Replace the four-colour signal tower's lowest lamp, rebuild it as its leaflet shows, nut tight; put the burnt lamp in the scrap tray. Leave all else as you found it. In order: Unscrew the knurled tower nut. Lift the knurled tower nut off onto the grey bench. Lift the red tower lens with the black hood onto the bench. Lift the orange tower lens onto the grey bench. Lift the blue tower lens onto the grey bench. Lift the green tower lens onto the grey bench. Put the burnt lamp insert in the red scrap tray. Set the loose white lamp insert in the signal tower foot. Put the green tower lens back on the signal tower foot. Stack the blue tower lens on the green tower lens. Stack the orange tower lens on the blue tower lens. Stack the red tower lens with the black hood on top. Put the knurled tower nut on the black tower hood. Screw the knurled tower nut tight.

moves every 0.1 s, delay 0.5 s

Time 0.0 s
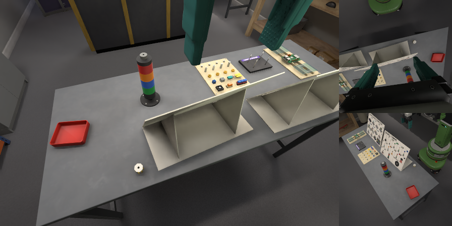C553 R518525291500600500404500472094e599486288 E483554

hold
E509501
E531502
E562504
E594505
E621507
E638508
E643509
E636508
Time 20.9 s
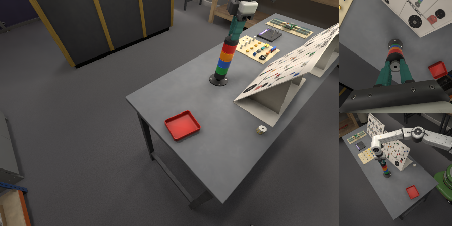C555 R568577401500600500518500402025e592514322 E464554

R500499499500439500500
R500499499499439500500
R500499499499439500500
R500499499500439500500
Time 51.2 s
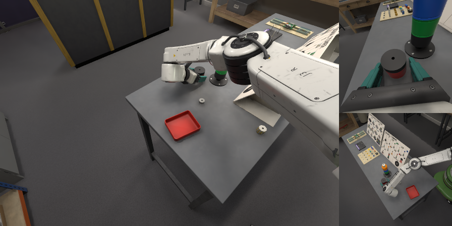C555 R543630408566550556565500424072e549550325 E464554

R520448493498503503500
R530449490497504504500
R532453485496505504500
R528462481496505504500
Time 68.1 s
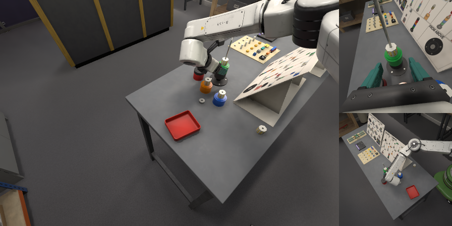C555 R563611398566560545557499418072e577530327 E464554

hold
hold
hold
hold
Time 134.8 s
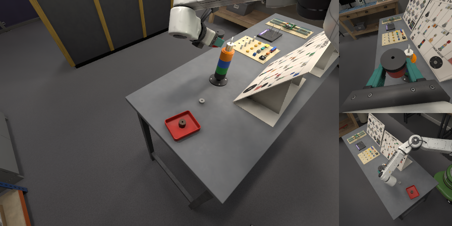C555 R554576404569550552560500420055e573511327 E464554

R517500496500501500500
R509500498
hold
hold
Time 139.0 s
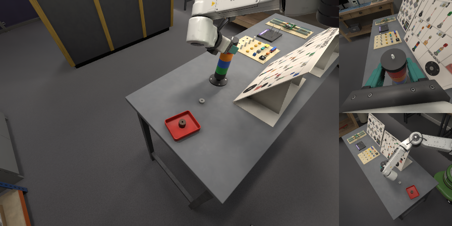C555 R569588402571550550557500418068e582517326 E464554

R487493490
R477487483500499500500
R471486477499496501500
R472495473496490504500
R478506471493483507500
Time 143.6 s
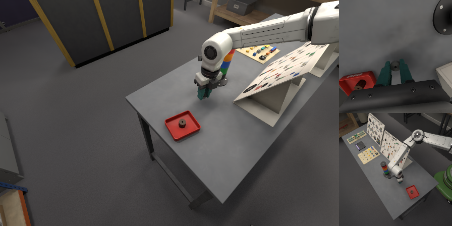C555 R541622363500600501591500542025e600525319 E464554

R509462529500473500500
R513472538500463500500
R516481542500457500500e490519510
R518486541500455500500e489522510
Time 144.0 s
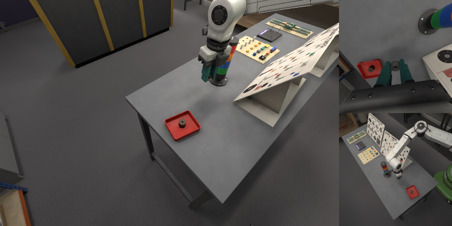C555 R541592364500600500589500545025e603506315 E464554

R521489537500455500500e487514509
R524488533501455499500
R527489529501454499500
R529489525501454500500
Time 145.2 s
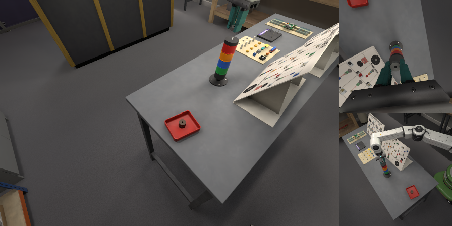C555 R566568400500600500444500583025e593512322 E464554

hold
hold
hold
hold
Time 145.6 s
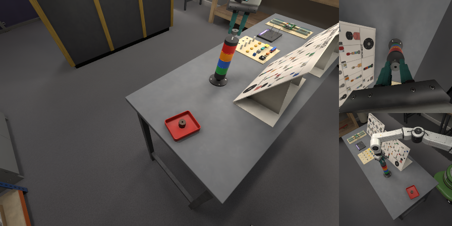C555 R568573401500600500407500538025e592516322 E464554

hold
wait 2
R500500499
R500502499
R500503499
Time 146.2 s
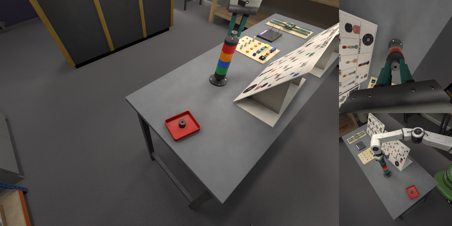C555 R568575401500600500404500528025e592517323 E464554

R500504500
R500505500
R500504500
R500502500
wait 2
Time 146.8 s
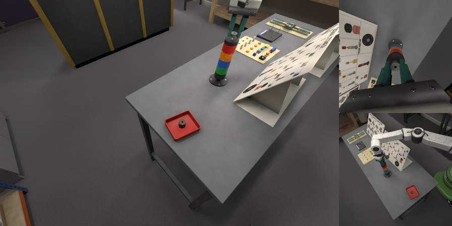C555 R568576401500600500404500528025e592517322 E464554

R500499500500525500500
R500499500500550500500
R500499500500560500500
R501499500500561500500
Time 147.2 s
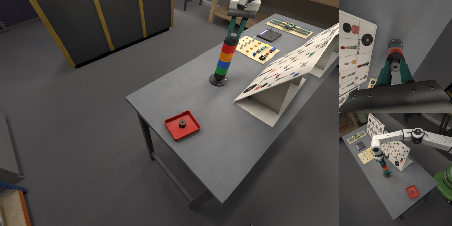C555 R568577401500600500404500528025e592518322 E464554

R501499500500561500500
R501499500500561499500
R500499500500561499500
R500499500500561500500
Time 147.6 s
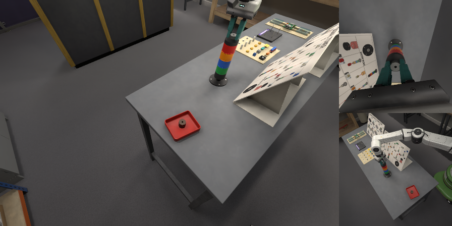C555 R568577401500600500435500576025e592518322 E464554

R501500500500561500500
R501500500500561500500
R501500499500561500500
R500500499500561500500
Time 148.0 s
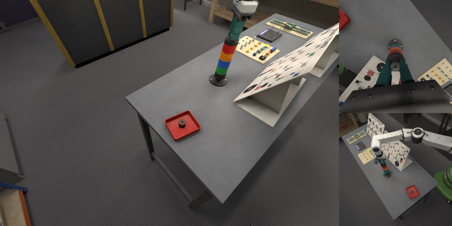C555 R568577401500600500519500598025e592517322 E464554

R500500499500561500500
R500500499500561500500
R500500499500561500500
R500500499500561500500
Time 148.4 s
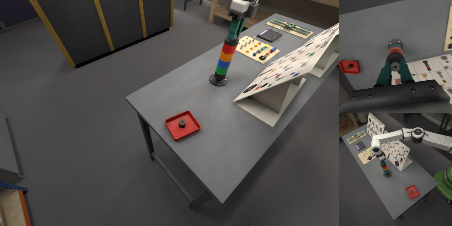C555 R568577402500600500588500547025e592517322 E464554

R500500499500561500500
R500500499500561500500
R500500499500561500500
R500500500500561500500
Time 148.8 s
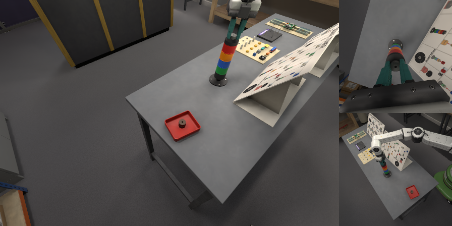C555 R568577401500600500596500470025e592516322 E464554

R500500500500561500500
R500500500500561500500
R500500500500561500500
R500500500500557500500
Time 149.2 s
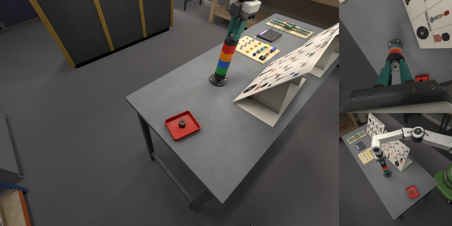C555 R568577401500600500536500407025e592516322 E464554

R500500500500536500500
R500500500500514500500
hold
hold
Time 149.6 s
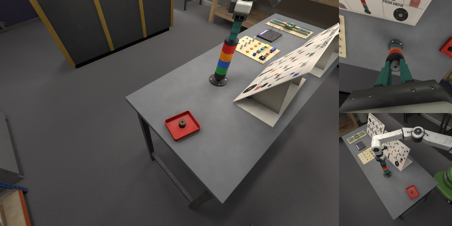C555 R568577401500600500440500420025e592515322 E464554

R500500500500499500510
R500500500500495500508
R500500500500475500500
R500500500500453500500
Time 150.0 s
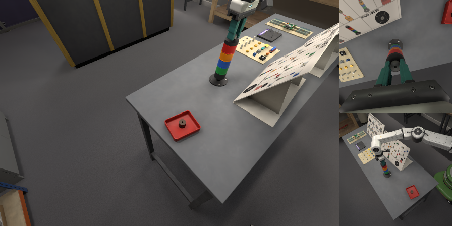C555 R568577401500600500418500443025e592514322 E464554

R500499500500442500500
R500499500500439500500
R500499499500439500500
R500500499500439500500
R501500500500439500500
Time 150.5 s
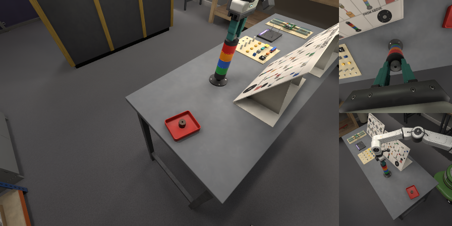C555 R568578401500600500428500431035e592515322 E464554

R500500500500439500500
R500499500500439500500
R500499500500439500500
R500500500500439500500
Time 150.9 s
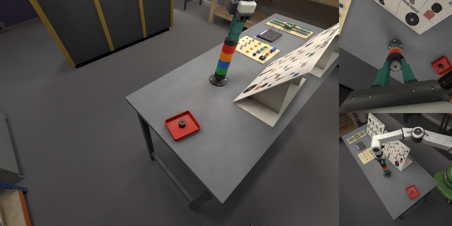C555 R568577401500600500506500400033e592515322 E464554

R500500499500439500500
R500500499500439500500
R500500500500439500500
R500500500500439500500
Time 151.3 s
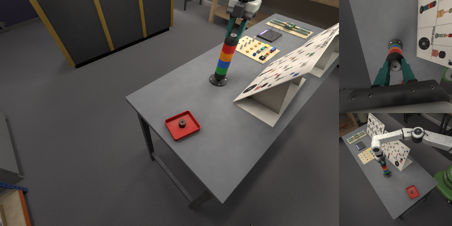C555 R568577401500600500582500443033e592516322 E464554

R500499500500440500500
R500499500500440500500
R500499500500439500500
R500499500500439500500
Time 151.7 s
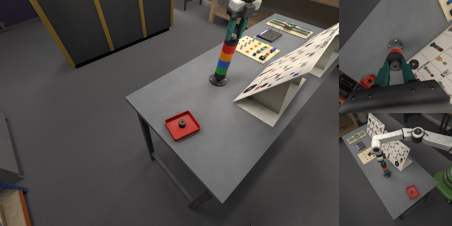C555 R568578401500600500592500539033e592517322 E464554

R500500500500439500500
R500500500500439500500
R500500499499439500500
R500500499499439500500
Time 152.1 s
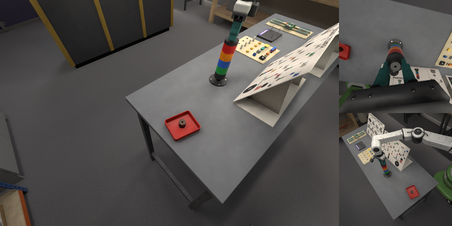C555 R568578401500600500538500593033e592518322 E464554

R499500500500443500487
R500499500500464500500
R500499500500490500500
R500500500500522500500
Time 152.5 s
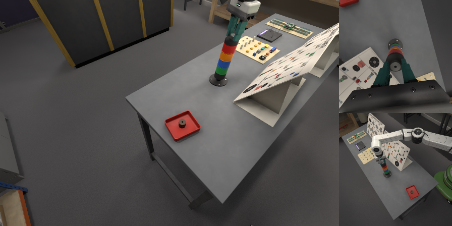C555 R568578402500600500451500587033e593518322 E464554

R500500500500547500500
R500500500500559500500
R500500500500561500500
R500500500500561500500
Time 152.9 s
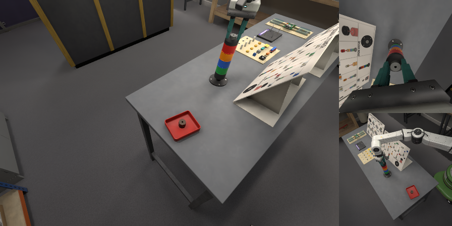C555 R568577401500600500405500530033e592519322 E464554

R501500500500561500494
R501500500500561499500
R501500500500561499500
R500500499500561500500
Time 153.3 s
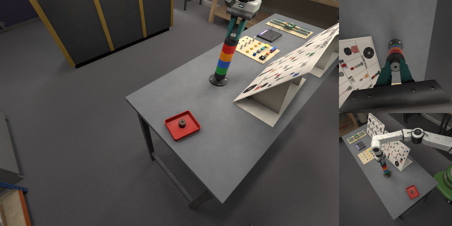C555 R568578401500600500443500582025e592518323 E464554

R500500499500561500500e500495500
R500500499500561500500
R501500499500561500500
R501500499500561500500
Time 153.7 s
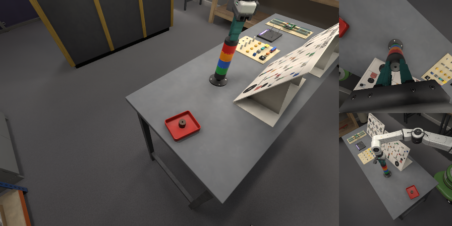C555 R568578401500600500529500596025e592518323 E464554

R501500499500561500500
R500500499499562500500
R500500499499562500500
R500500499500561500500
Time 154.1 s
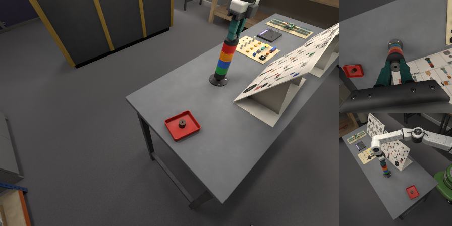C555 R568578401500600500593500537025e592516322 E464554

R500500499500561500500
R500500500500561500500
R500500500499561500500
R500500500500561500500
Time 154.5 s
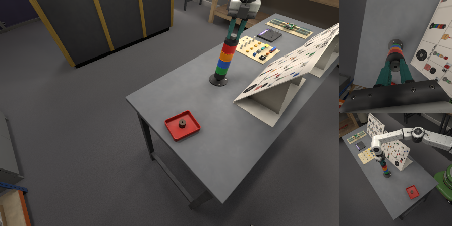C555 R568578401500600500592500460025e592516322 E464554

R500500500500561500500
R500500500500561500500
R500500500500557500500
R500500500500536500500
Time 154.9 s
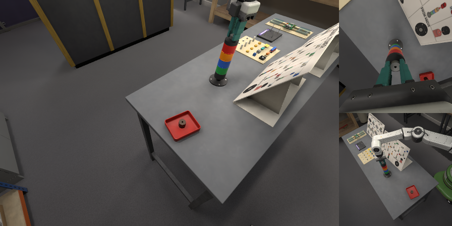C555 R568578401500600500525500403025e592515322 E464554

hold
R500500500500502500500
hold
hold
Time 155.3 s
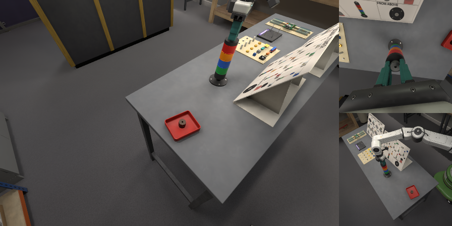C555 R568578401500600500440500420025e592514322 E464554

R500500500500500500510
R500500500500496500508
R500500500500475500500
R500500500500452500500
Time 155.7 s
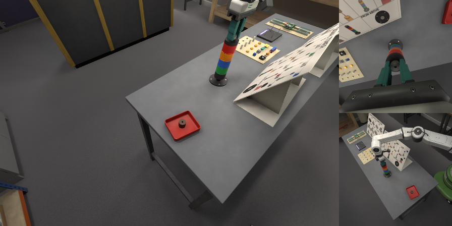C555 R568578401500600500418500443025e592514322 E464554

R501500499500441500500
R501499499500439500500
R500499500500439500500
R499500500500439500500
R500500500500439500500
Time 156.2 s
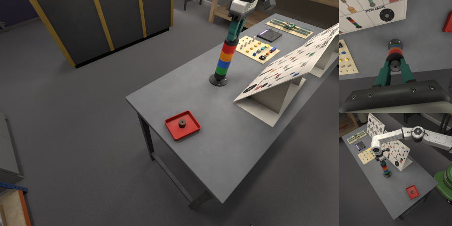C555 R568578401500600500443500418033e592514322 E464554

R500499500500439500500
R500499500500440500500
R500499500500440500500
R500500500500439500500
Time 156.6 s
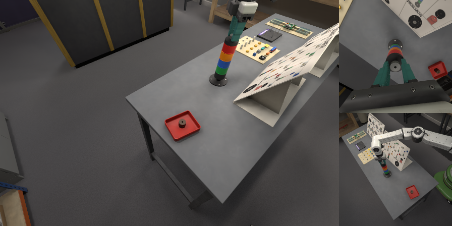C555 R568578401500600500529500404033e592515322 E464554

R500500500500439500500
R500500499500439500500
R500499499500439500500
R500500500500439500500
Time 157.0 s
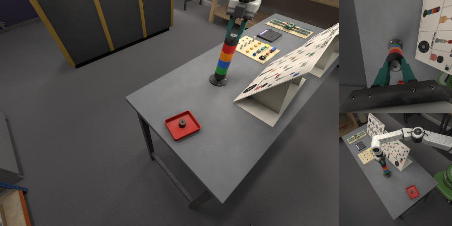C555 R568578401500600500588500452033e592516322 E464554

R500500500500439500500
R500500500500439500500
R500499500500439500500
R500499500500439500500
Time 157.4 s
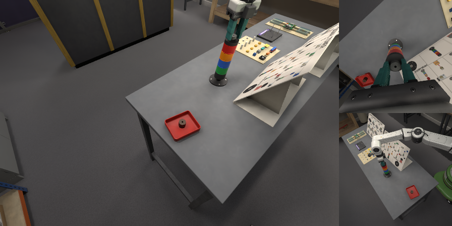C555 R568578401500600500587500549033e592517322 E464554

R500499500500439500500
R500500500499440500500
R500500500499440500500
R500500499500439500500
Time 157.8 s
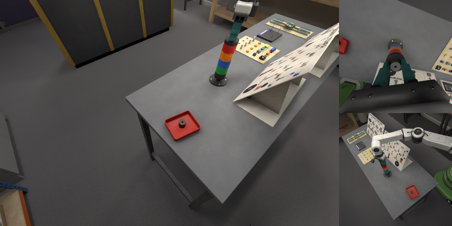C555 R568578401500600500527500596033e592517322 E464554

R500499499500443500487
R500500500500464500500
R500500500500490500500
R500500500500522500500
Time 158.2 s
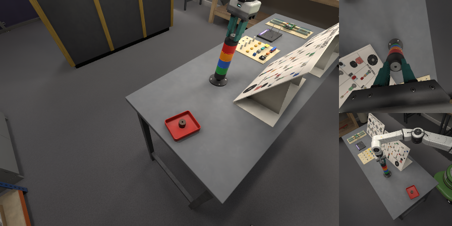C555 R568578401500600500442500581033e592518322 E464554

R500499500500547500500
R501499500500559500500
R501499500500561500500
R501499500500561500494
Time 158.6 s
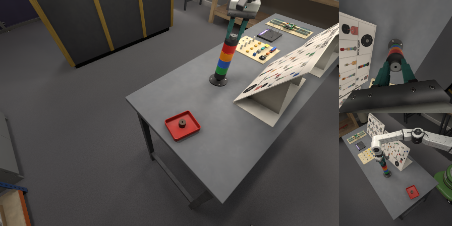C555 R568578401500600500404500529033e593518322 E464554

R501499500500561500500
R501499500500561500500
R501499499500561500500
R501499499500561500500
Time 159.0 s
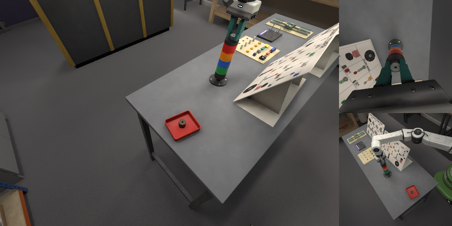C555 R568578401500600500443500582025e592518322 E464554

R501499499500562500500
R501500499500562500500
R501500499500561500500
R501500499499561500500
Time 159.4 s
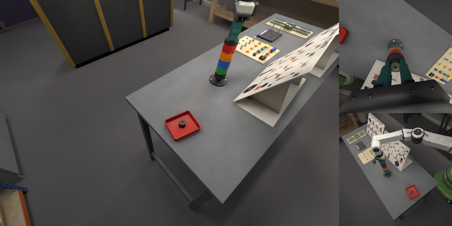C555 R568578401500600500529500596025e592518322 E464554

R501500499499561500500
R501500499499561500500
R500500499500561500500
R500500499500561500500
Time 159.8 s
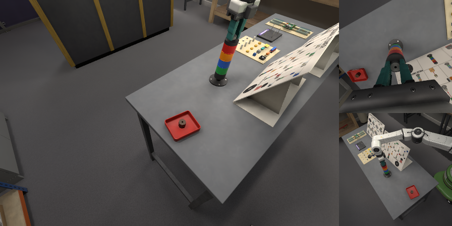C555 R568578402500600501593500536025e593517322 E464554

R500500499500561500500e498493501
R500500499499561500500
R500500499499561500500
R500500499500561500500
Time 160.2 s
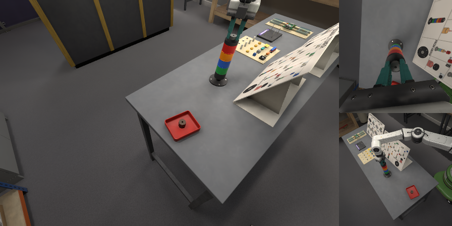C555 R568578402500600500580500440025e592517322 E464554

R500500499500561500500
R500500500500561500500
R500500500500557500500
R500500500500536500500
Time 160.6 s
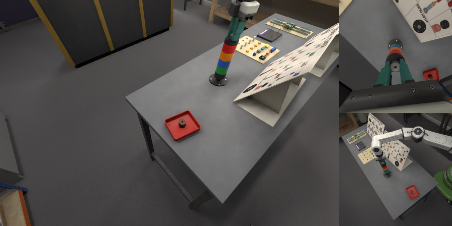C555 R568578401500600500503500400025e592514322 E464554

R500500500500514500500
hold
hold
R500499500500499500510
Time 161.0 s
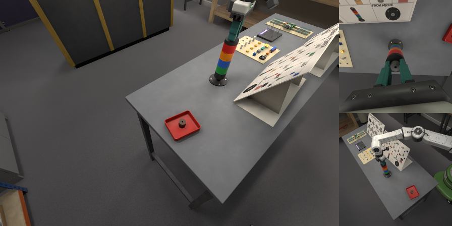C555 R568578401500600500425500434025e592513322 E464554

R500499500500495500508
R500499500500474500500
R500499500500452500500
R500499500500442500500
R500500500500440500500
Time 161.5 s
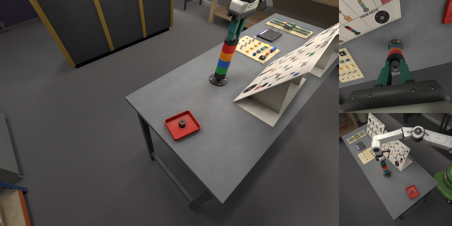C555 R568578401500600500418500443025e592513322 E464554

R500500499500439500500
R500500499500439500500
R500500500500439500500
R500500500500439500500
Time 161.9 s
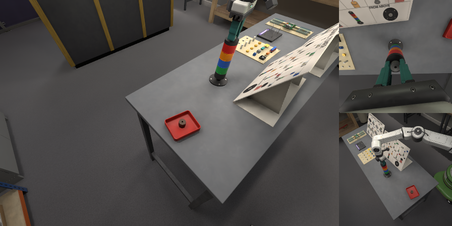C555 R568578401500600500443500418029e592514322 E464554

R500499500500439500500
R500499500500439500500
R500500500500439500500
R500500500500439500500
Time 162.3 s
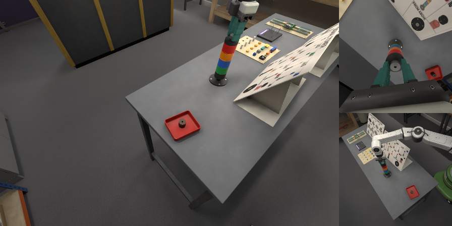C555 R568578401500600500529500404033e592515322 E464554

R500499500500439500500
R500499500500439500500
R500500499500440500500
R500500499500440500500
